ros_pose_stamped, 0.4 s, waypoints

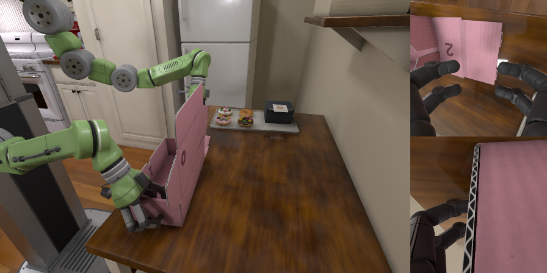R 584 -192 14, 51 -4 -86, 1 100 -4, 5, tips 18 -5 126, 18 16 127, -18 17 127, -18 -5 127. L 566 255 71, 1 -44 -90, -2 90 -44, 46, tips 18 31 130, 18 -31 131, -18 -31 131, -18 31 130. Base. Camera 779 -501 444, -20 85 -49, 98 21 -3
right_pose: {position: {x: 0.5843, y: -0.1920, z: 0.0144}, orientation: {x: 0.000, y: 0.964, z: -0.022, w: 0.266}}
right_gripper: {position: 0.0054}
right_thumb: {thumb_x: 0.0183, thumb_y: -0.0051, thumb_z: 0.1255}
right_index: {index_x: 0.0184, index_y: 0.0163, index_z: 0.1267}
right_middle: {middle_x: -0.0184, middle_y: 0.0166, middle_z: 0.1274}
right_ring: {ring_x: -0.0184, ring_y: -0.0048, ring_z: 0.1274}
left_pose: {position: {x: 0.5656, y: 0.2550, z: 0.0711}, orientation: {x: -0.010, y: 0.974, z: -0.226, w: 0.001}}
left_gripper: {position: 0.0462}
left_thumb: {thumb_x: 0.0180, thumb_y: 0.0310, thumb_z: 0.1304}
left_index: {index_x: 0.0184, index_y: -0.0312, index_z: 0.1309}
left_middle: {middle_x: -0.0184, middle_y: -0.0312, middle_z: 0.1309}
left_ring: {ring_x: -0.0184, ring_y: 0.0310, ring_z: 0.1305}
base: {forward: 0.0000, left: 0.0000, turn_left: 0.000}

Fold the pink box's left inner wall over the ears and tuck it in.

right_pose: {position: {x: 0.5829, y: -0.1903, z: 0.0140}, orientation: {x: 0.010, y: 0.962, z: 0.012, w: 0.271}}
right_gripper: {position: 0.0000}
right_thumb: {thumb_x: 0.0184, thumb_y: 0.0010, thumb_z: 0.1204}
right_index: {index_x: 0.0184, index_y: 0.0014, index_z: 0.1179}
right_middle: {middle_x: -0.0184, middle_y: -0.0033, middle_z: 0.1139}
right_ring: {ring_x: -0.0184, ring_y: 0.0172, ring_z: 0.1084}
left_pose: {position: {x: 0.5618, y: 0.2537, z: 0.0316}, orientation: {x: -0.009, y: 0.970, z: -0.242, w: 0.001}}
left_gripper: {position: 0.0460}
left_thumb: {thumb_x: 0.0179, thumb_y: 0.0309, thumb_z: 0.1304}
left_index: {index_x: 0.0184, index_y: -0.0313, index_z: 0.1308}
left_middle: {middle_x: -0.0184, middle_y: -0.0316, middle_z: 0.1305}
left_ring: {ring_x: -0.0184, ring_y: 0.0310, ring_z: 0.1304}
base: {forward: 0.0000, left: -0.0002, turn_left: 0.000}
